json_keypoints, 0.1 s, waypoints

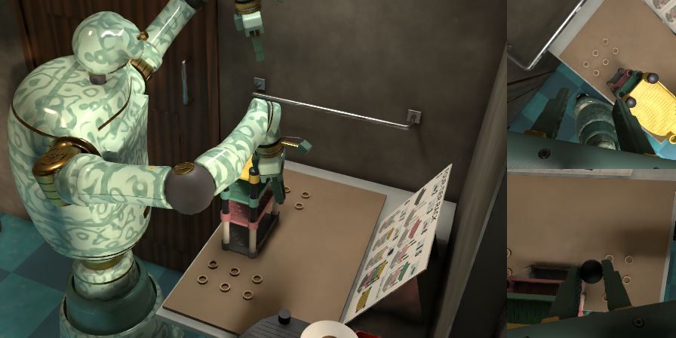R 513 -75 284, 22 -1 -98, -2 -100 1, 25. L 422 287 479, 21 4 -98, 19 -98 0, 52. Base. Camera 552 -1130 1114, -8 81 -59, 99 11 2
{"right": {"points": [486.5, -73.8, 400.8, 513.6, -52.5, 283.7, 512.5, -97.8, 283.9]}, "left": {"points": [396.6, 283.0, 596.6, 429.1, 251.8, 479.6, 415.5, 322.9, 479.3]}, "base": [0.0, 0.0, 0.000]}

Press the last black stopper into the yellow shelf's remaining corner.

{"right": {"points": [457.8, -57.4, 440.4, 482.3, -48.3, 322.9, 481.8, -68.8, 323.0]}, "left": {"points": [396.5, 283.1, 596.1, 429.0, 251.9, 479.2, 415.4, 323.0, 478.8]}}
